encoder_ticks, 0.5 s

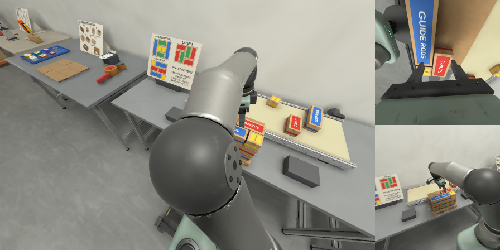R joints -97 33 -89 102 16 79 82, 419 169 167, 3 -30 -95, 98 21 -4, 68. Torso joints 357. Base. Camera -1 189 551, 55 32 -78, 50 -86 0
948,2425,1032,3207,2227,2945,2980,68,357,0,0,2048

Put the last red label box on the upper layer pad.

1159,2339,1167,3182,2190,2858,2684,68,357,0,0,2048
